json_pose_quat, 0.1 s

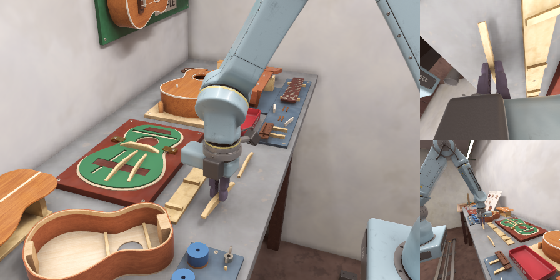R 458 -21 42, 0 0 -100, 99 -16 0, 8. Base. Camera 282 548 488, 29 -82 -49, -94 -34 2
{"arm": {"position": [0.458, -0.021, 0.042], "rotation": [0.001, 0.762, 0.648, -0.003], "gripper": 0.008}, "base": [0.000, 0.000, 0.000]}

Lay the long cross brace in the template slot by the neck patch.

{"arm": {"position": [0.492, -0.048, 0.068], "rotation": [0.000, 0.822, 0.570, -0.003], "gripper": 0.000}}
